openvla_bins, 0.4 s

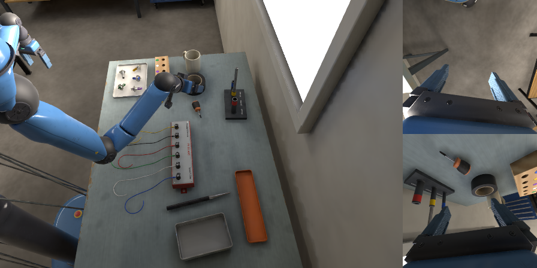R -48 -207 1123, 35 -12 93, -90 -30 31, 94. L -798 -348 1282, 2 56 83, -97 -19 15, 94. Base. Camera 976, -2 -56 -83

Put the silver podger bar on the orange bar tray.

185 133 116 181 154 123 255 128 128 128 128 128 128 255 128 128 128
